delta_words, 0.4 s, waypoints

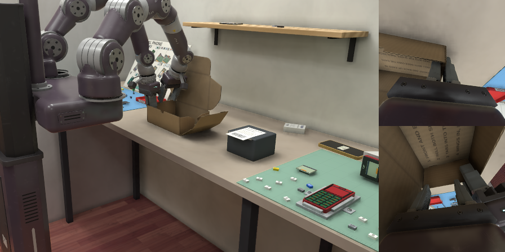R -85 360 1530, -30 88 38, -79 -1 -61, 58. L -146 406 1497, 12 99 7, -63 2 78, 13. Base. Camera 1306, 1 30 95, 100 -2 0

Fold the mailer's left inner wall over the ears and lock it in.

R left 4 down 24 cw 1 tipright 1 close 6 L right 1 down 13 near 2 tipaway 1 cw 1 tipleft 1 close 3 B500500500
